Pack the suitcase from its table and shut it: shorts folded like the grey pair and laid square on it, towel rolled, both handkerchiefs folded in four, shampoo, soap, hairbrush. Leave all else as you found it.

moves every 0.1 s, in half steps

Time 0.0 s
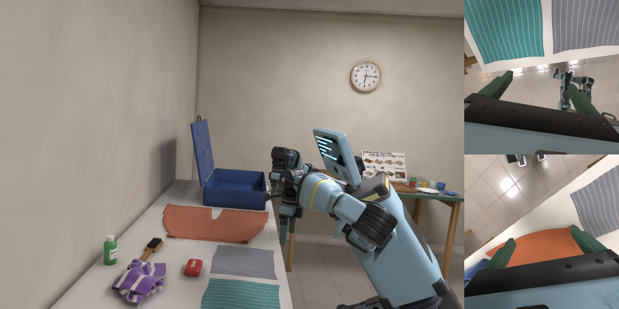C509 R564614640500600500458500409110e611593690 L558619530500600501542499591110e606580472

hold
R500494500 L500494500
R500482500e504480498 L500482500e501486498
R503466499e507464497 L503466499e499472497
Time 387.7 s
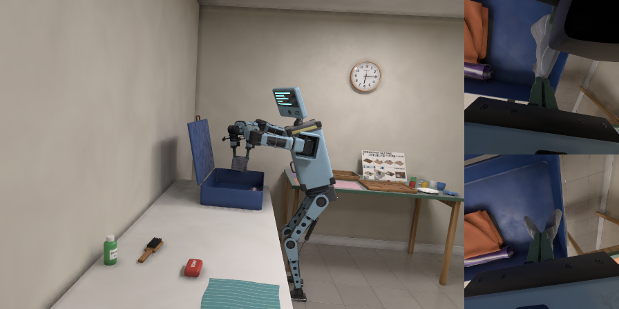C509 R513606886510599504511495599002e561546939 L537606884490599506511495599003e545557804

R506466569 L506464569
R509486573 L509486573
R509498576 L509496576
R508498578 L508498578
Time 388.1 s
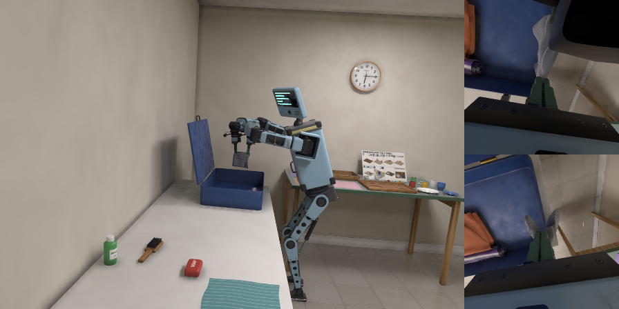C509 R515601900511599504511495599002e566543952 L538602898491599506511496599003e547555820

R509500573 L509500573e522494568
R508504568 L508504568502500501500e524494562
R508518560503500499500 L508518560504500501500
R507530555506500499500 L505532554506500499500
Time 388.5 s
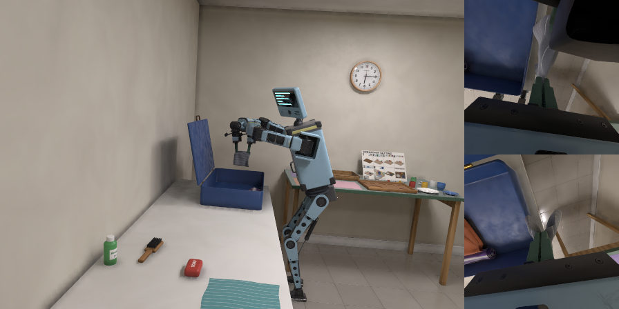C509 R517602917511599504511494599002e570544964 L541603915490599507511494599003e552555834

R505542539506500499500 L503542538506500499500
R501542520506500499500 L501544520506500502500
R500546500507500500500 L500548500507500500500
R497548483507500500500 L497548483507500500500
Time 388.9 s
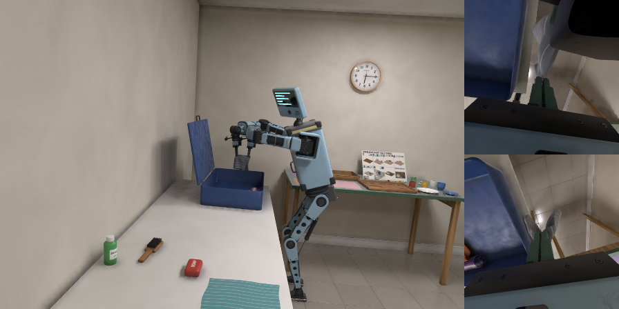C509 R517612923512599509511490599002e570548966 L541612921491599511511490599003e553561837

R496544473507500500500 L496544473507500500500
R497538469507500500500 L497538469507500500500
R496528463507500500500 L497528462508500498500e480514448
R494522455506500499500 L494522455
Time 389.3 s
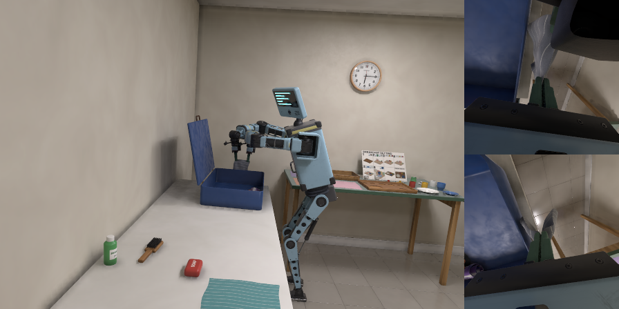C509 R517620916512598514511485598002e566552959 L540621914491598516511485598003e548566827

R494516448506500499500e480502448 L493516450506500499500
R494516448506500499500 L494516448506500499500
R493518450507500500500 L496518449506500499500
R494522455 L496522456506500499500
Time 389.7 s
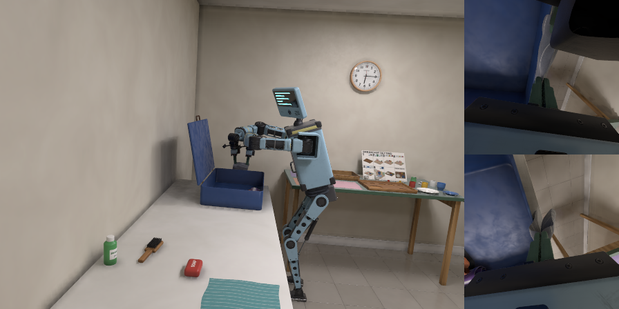C509 R515624905513597518511480597002e562553947 L539625903492598520511480597003e545569814

R497526462506500499500 L494526462506500499500
R495532468507500500500 L496532466506500499500
R496538471507500500500 L498538470506500499500
R497540472504500501500 L497542472506500499500e500520464
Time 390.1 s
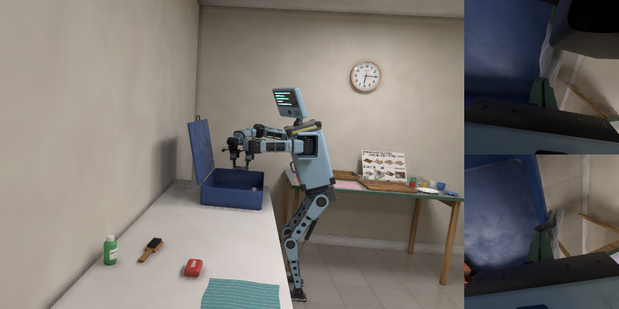C509 R514631897514596523511475596002e559558937 L538631895492597525511476596003e545574804

R497540476 L497542476
R496540481502498501500 L497540479
R498542482 L498540482
R499542483 L498542482
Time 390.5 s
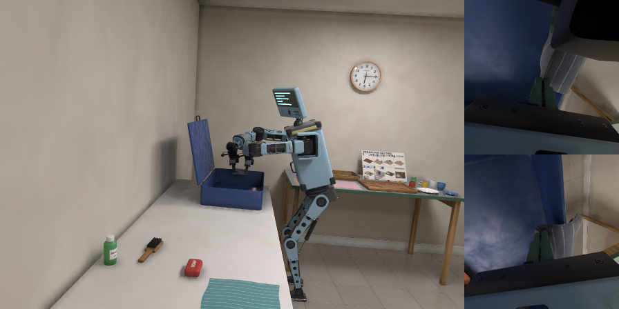C509 R514640892513596524510474596002e558564931 L537640890493596526511474596003e545579798

R498542484 L498542484
R499540487 L499540487
R499524494 L498524492
hold
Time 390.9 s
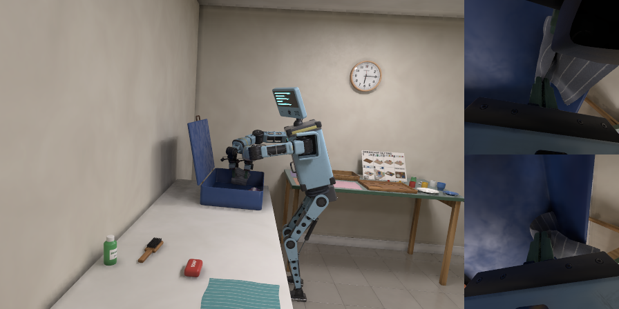C509 R513648890513596524510474596002e558569928 L537648887493596526511474596003e546583796

R500500500
L502500501
hold
hold
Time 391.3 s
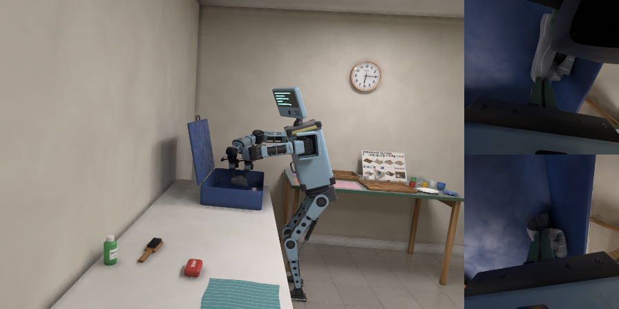C509 R513648890513596524510474596002e558569928 L537648888493596526511474596003e546583796

hold
hold
hold
hold
hold
